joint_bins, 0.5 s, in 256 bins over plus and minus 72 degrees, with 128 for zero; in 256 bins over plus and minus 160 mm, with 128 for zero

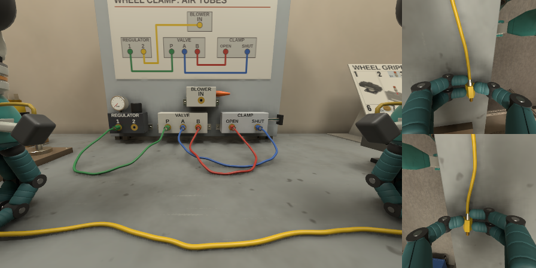R joints 94 85 -73 139 94 -86 74, 324 -247 2, -12 -9 -99, 99 3 -12, 9, tips 0 -16 130, 12 9 131, -12 11 130. L joints 88 81 -65 139 93 -90 76, 321 234 2, -11 9 -99, -99 6 12, 9, tips 0 16 130, 12 -10 131, -12 -11 131. Torso joints 405. Base. Head 0 12. Camera 192 0 136, 98 0 -21, 0 -100 0

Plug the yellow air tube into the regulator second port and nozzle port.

137 129 135 127 139 122 120 0 128 132 126 128 130 127 128 124 128 136 129 134 126 140 121 119 0 128 125 127 128 132 127 128 130 127 128 128 128 128 128 128
